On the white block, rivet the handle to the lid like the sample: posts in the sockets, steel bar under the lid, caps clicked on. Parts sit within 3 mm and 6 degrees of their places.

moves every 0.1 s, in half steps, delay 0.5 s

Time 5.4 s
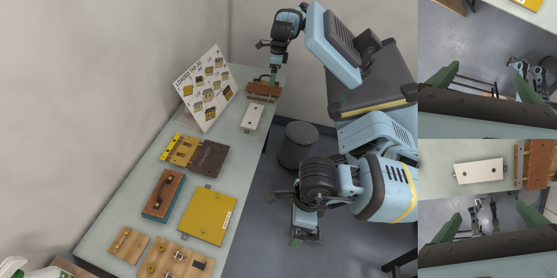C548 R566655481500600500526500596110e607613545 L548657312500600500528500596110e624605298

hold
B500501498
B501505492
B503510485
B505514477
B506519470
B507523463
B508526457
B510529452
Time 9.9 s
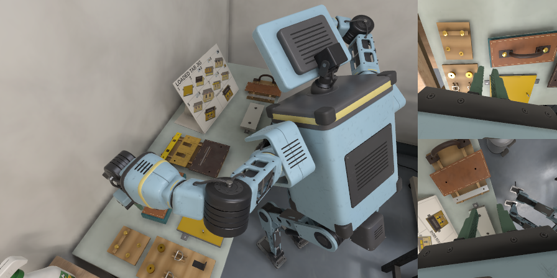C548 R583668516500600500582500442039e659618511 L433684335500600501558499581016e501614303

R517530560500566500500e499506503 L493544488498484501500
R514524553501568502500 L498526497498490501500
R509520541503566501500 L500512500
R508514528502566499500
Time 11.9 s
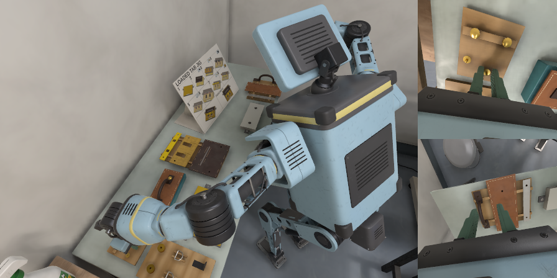C548 R591682544500600500466500406039e660624513 L425713319500600500538500593016e493625304

hold
hold
hold
Le505512492
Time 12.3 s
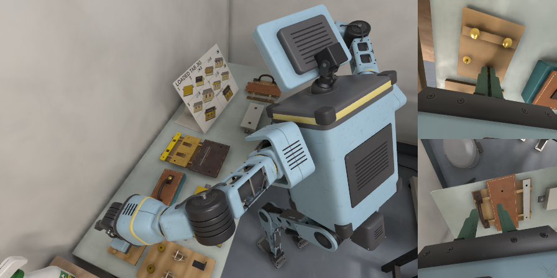C548 R591682544500600500466500406039e660624513 L425713319500600500538500593003e493625304

Le508524486
L500500500e507528484
Le508524486
L502500499e506524487
L502494499e507520489
L500476500e507506493
L500450500e511490495
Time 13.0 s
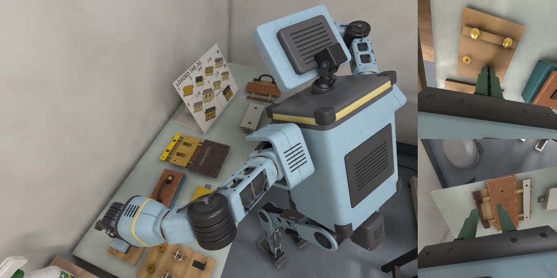C548 R591682544500600500466500406039e660624513 L425713319500600500538500593003e494629301

L502418503e516480495
L507398512
L516394530
L530410555
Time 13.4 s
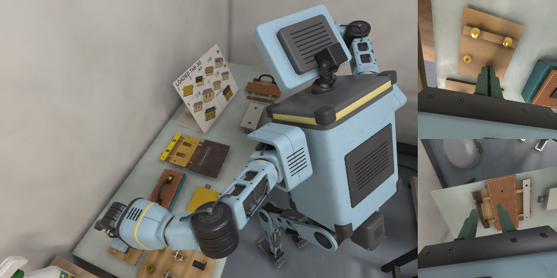C548 R590682544500600500466500406039e660624513 L425711319500600500538500593003e496632299

L545448583
L554482601
L555502607
L557508610e486502509
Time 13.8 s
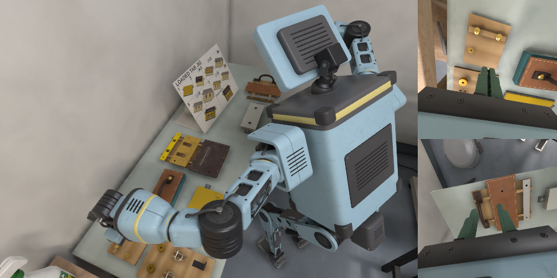C548 R591682544500600500466500406039e660624513 L427691322499600500538500593003e500627298

L559510609e477508512
L559510609e468510517
L557510610e459512526
L557510610e449520532
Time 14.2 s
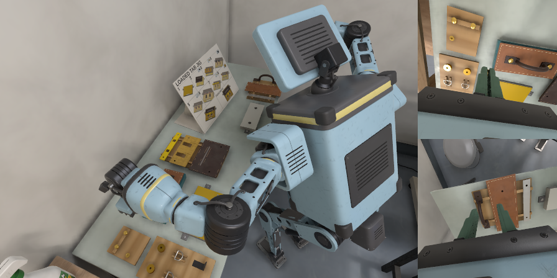C548 R591682544500600500466500406039e660624513 L437685342499600500538501593003e501623299

L561510608e442530539
L561510605500498500500e434544549
L561512605e424566559
L564510606e419588574
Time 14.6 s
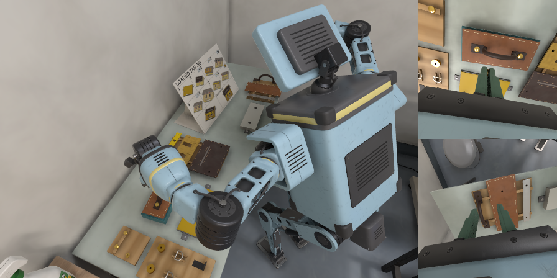C548 R591682544500600500466500406039e660624513 L450686365500600500538500593003e495624303

L564510602
L565512601
L567510600e443612635
L572510604e457576638
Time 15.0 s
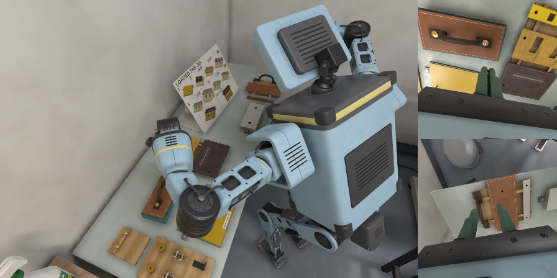C548 R591682544500600500466500406039e660624513 L464689388500600499537501593003e481634313

L574508602e471534638
L578508602e479504629
L579508599e489482625
L578508598e497464620
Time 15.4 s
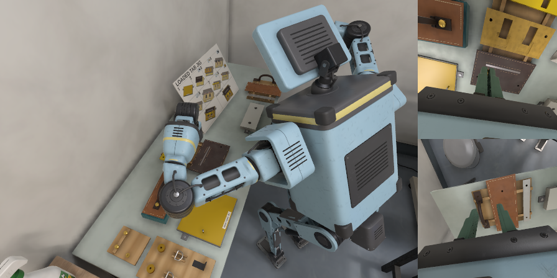C548 R590682544500600500466500406039e660624513 L478691409500600500537500593003e466659337

L578510595e507462616
L581508595e518464619
L580510594e528480617
Re499492498 L583510594e541494618
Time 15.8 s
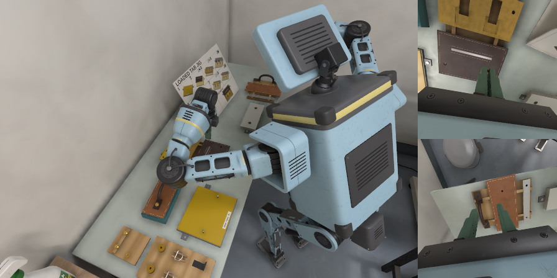C548 R591682544500600500466500406039e660624513 L494692431500600499537501593004e461661366

L583510592
R498498501 L585508591
L585510591
L585508591
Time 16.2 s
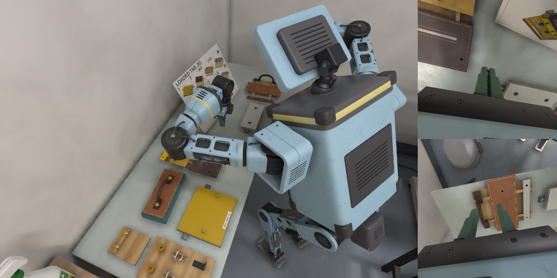C548 R590682544500600500466500406039e660624513 L512694451500600499537501593004e465654392

L585510591
L581510588e582494578
L575514583e579492566
L561516568
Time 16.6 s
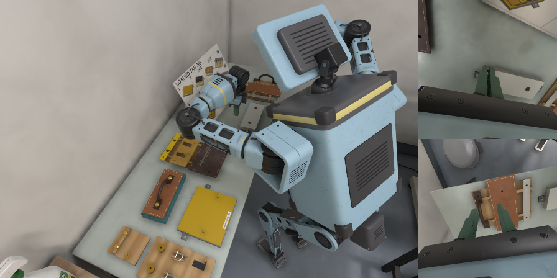C548 R590682545500600500466500406039e660623513 L529696470500600499537501593004e477655416

L540524546
L521526527
L506522510
L501514502
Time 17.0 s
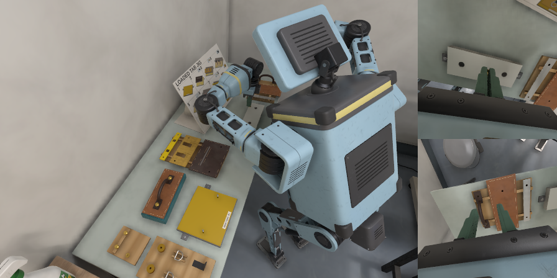C548 R590682545500600500466500406039e660623513 L547698489500600499537501593004e495654433

L500510500
L500506500
hold
L499502498
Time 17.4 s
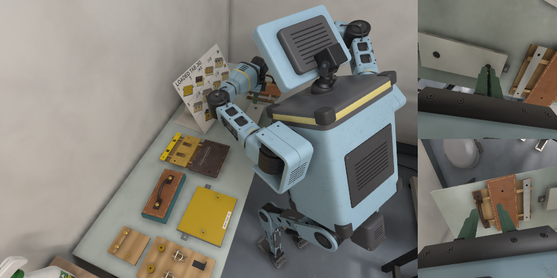C548 R590682545500600500466500406039e660623513 L553703496500600500537500593004e503656438

hold
L500500500
L503504501
L504522500
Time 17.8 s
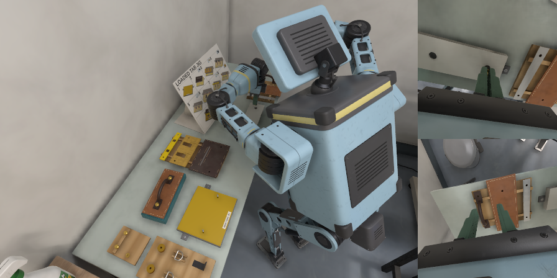C548 R590682545500600500466500406039e660623513 L553704496500600500537500593004e502657438

L506534501
L504528500
L503514501
L500508500
hold
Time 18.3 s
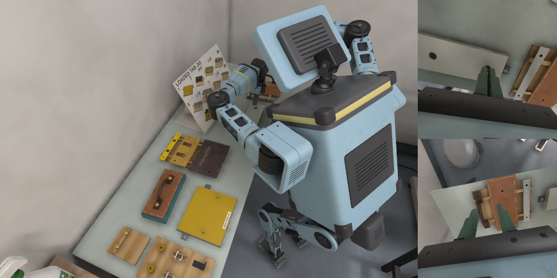C548 R590682545500600500466500406039e660623513 L553705496500600500537500593004e503658438

L496502500
L494502501
L497502502
L500502500501500502500
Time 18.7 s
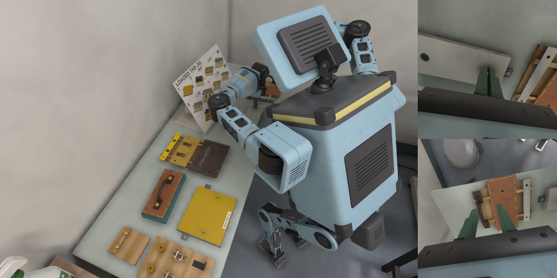C548 R590682545500600500466500406039e660623513 L554710496500600500537500593004e503660438

L500502500
hold
hold
L500504500500500500510
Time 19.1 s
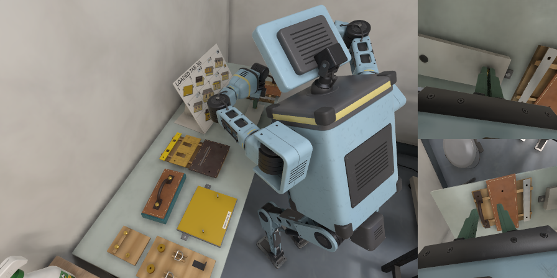C548 R591682545500600500466500406039e660623512 L554711496501600500537500593004e503660437

hold
hold
hold
R498500497 L500492500
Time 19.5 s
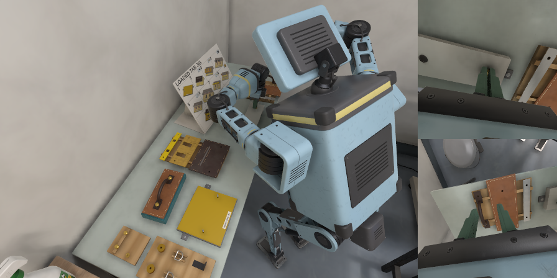C548 R590682545500600500466500406039e660623513 L554711496500600500537500593004e503660437

R489504490 L499474498
R477510479 L490458488
R461518461 L464452461
R446524449 L437456433e423476449
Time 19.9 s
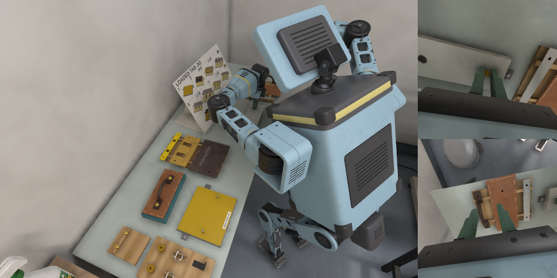C548 R590682545500600500466500406039e660623513 L554711496500600500537500593014e503661437

R437526441 L419470416
R436530439 L412482409
R437540441e445498499 L412488404
R442546445e445504499 L412490404
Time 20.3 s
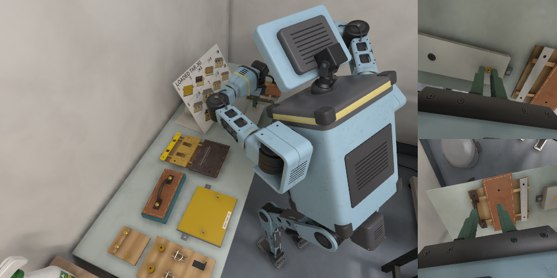C548 R586684540500600500466500406039e657624513 L550704492500600500537500593014e498657435

R452550454 L411490403
R468552468 L412490404
R483546485501500502500 L413490406e446492380
R494536494 L411490403498500501503e455488372
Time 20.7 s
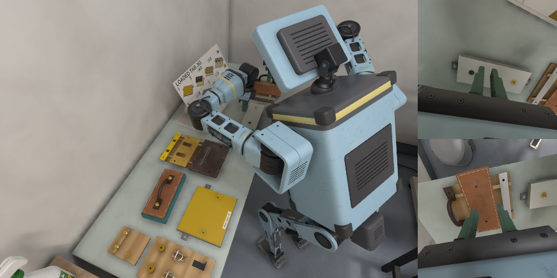C548 R572691528500600500466500406039e646624513 L533699473500600501537499593014e479656418

R499520498 L412488402e466490368
R500508500 L415488402e479492365
L416490399e492490363
L417488398e503488359
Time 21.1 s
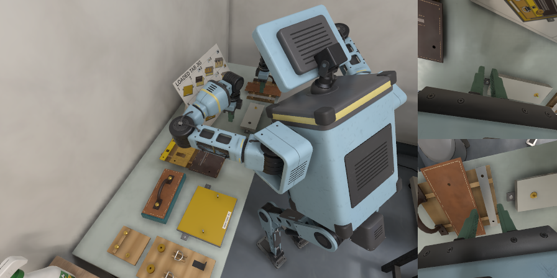C548 R565702520500600500466500406039e638627514 L514697453500600501537499593014e465655394

L419490397e516486360
R500500500 L420488399
L424488397497500499500
L424488394
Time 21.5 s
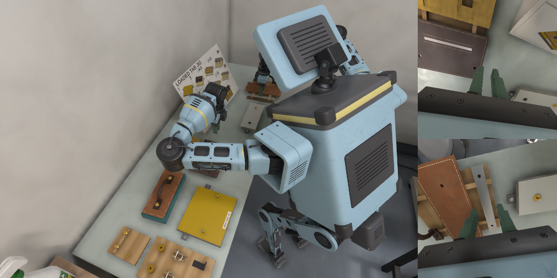C548 R564705520500600500466500406039e638629514 L495694432500600501537499593017e460653364

L424488394
L426488393
L428488392500500500500
L429488391e561494424
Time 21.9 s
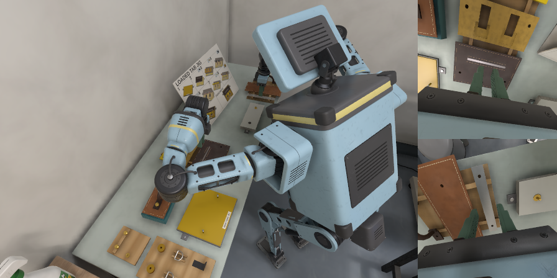C548 R565705520500600500466500406039e638629514 L478692410500600501538500593017e466650335

L434490391
L433490389
L435490389
L438488390
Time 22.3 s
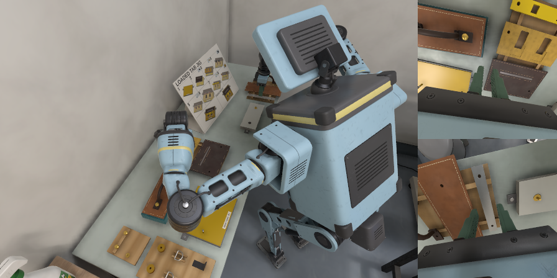C548 R565705520500600500466500406039e638629514 L462689388500600500537500593017e479647313

L440488389499500498500e530500476
L439488387e523496483
L437490388e519482488
L437488388
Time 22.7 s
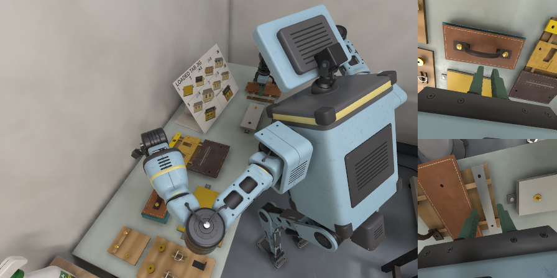C548 R565705520500600500466500406039e638629514 L447687364500600501537499593017e490645301

L436490391
L439502395
L444536407
L455568424
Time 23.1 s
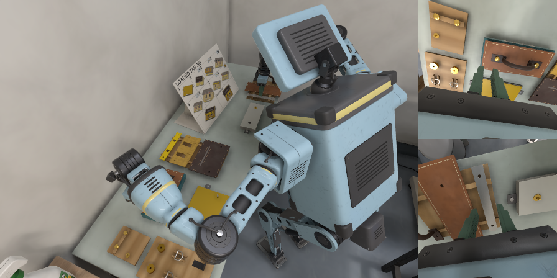C548 R564705520500600500466500406039e638629514 L434684340501600500537499593017e496643297

L471590454
L486594481
L493576497e498518501
L498550501501500502500e497516499
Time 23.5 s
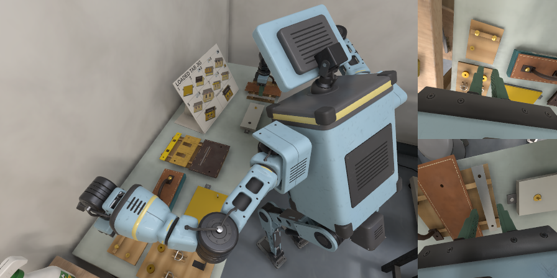C548 R565705520500600500466500406039e638629514 L421686317501600500537500593017e494642298

L499528503
L498512501
hold
hold
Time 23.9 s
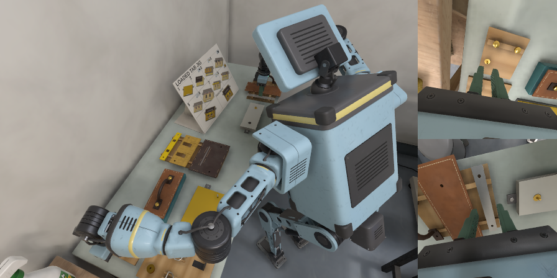C548 R565705520500600500466500406039e638629514 L417704310501600500537500593017e493645299

R502516499 L498512501
R504532500 L497524502
R503532501 L497524502
R500520500 L498518501
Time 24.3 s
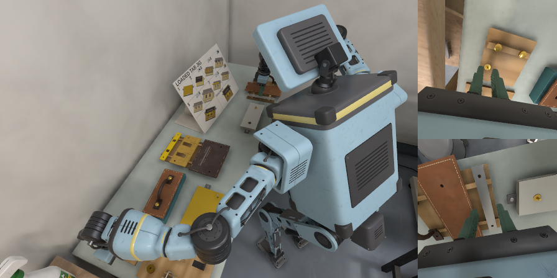C548 R565705520500600500466500406039e638629514 L417708311500600500537500593017e493646299

R500510500 L500512500
R500506500 L500506500
R500504500
hold
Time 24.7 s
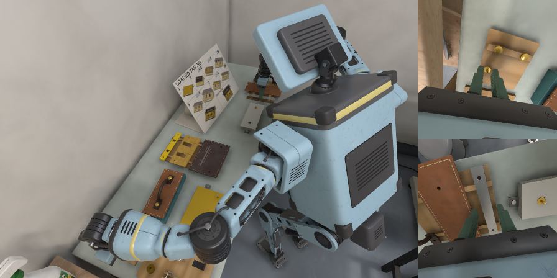C548 R565710520500600500466500406039e638631515 L416712311500600500537500593017e492647300

hold
R500500500500500500462 L500500500500500500483
hold
hold
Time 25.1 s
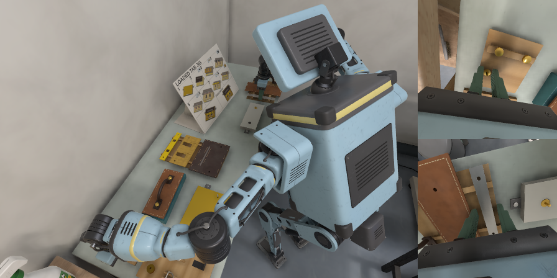C548 R565711520500600500466500406039e637632515 L416713311500600500537500593017e492647300

hold
hold
hold
R500490500 L500480500
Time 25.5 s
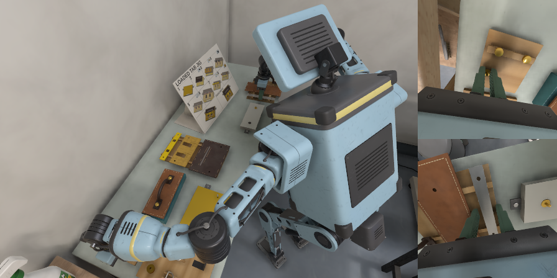C548 R565711520500600500466500406022e637632515 L416713311500600500537500593004e492647300

R500480500 L500456500
R500472500 L503426501
R500470500 L507404507
R500472500 L514398522e505488497
R500478500 L526406541
